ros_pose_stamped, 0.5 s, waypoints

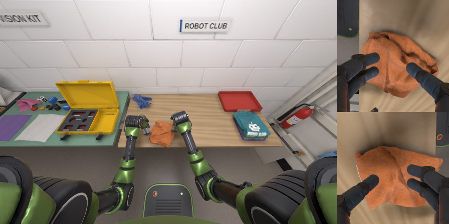R 542 -42 111, 1 16 -99, -99 14 1, 40, tips 0 -29 145, 12 29 147, -12 28 147. L 519 148 110, 0 -24 -97, 99 16 -4, 39, tips 0 28 145, 12 -27 146, -12 -28 146. Base. Head 0 52. Camera 109 1 856, 61 0 -79, 0 -100 0
right_pose: {position: {x: 0.5415, y: -0.0423, z: 0.1108}, orientation: {x: -0.652, y: 0.754, z: 0.057, w: 0.054}}
right_gripper: {position: 0.0404}
right_thumb: {thumb_x: 0.0000, thumb_y: -0.0292, thumb_z: 0.1452}
right_index: {index_x: 0.0115, index_y: 0.0287, index_z: 0.1465}
right_middle: {middle_x: -0.0115, middle_y: 0.0281, middle_z: 0.1468}
left_pose: {position: {x: 0.5189, y: 0.1481, z: 0.1101}, orientation: {x: 0.640, y: 0.758, z: -0.093, w: 0.080}}
left_gripper: {position: 0.0389}
left_thumb: {thumb_x: 0.0000, thumb_y: 0.0285, thumb_z: 0.1453}
left_index: {index_x: 0.0115, index_y: -0.0273, index_z: 0.1463}
left_middle: {middle_x: -0.0115, middle_y: -0.0278, middle_z: 0.1461}
base: {forward: 0.0000, left: 0.0000, turn_left: 0.000}
head: {pan: 0.001, tilt: 0.908}

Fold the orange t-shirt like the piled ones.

right_pose: {position: {x: 0.4839, y: -0.0622, z: 0.1219}, orientation: {x: -0.614, y: 0.784, z: 0.069, w: 0.057}}
right_gripper: {position: 0.0408}
right_thumb: {thumb_x: 0.0000, thumb_y: -0.0290, thumb_z: 0.1452}
right_index: {index_x: 0.0115, index_y: 0.0288, index_z: 0.1468}
right_middle: {middle_x: -0.0115, middle_y: 0.0282, middle_z: 0.1467}
left_pose: {position: {x: 0.5093, y: 0.1882, z: 0.1217}, orientation: {x: 0.632, y: 0.768, z: -0.080, w: 0.065}}
left_gripper: {position: 0.0398}
left_thumb: {thumb_x: 0.0000, thumb_y: 0.0286, thumb_z: 0.1453}
left_index: {index_x: 0.0115, index_y: -0.0279, index_z: 0.1462}
left_middle: {middle_x: -0.0115, middle_y: -0.0282, middle_z: 0.1461}
base: {forward: 0.0001, left: 0.0000, turn_left: 0.000}
head: {pan: 0.001, tilt: 0.909}
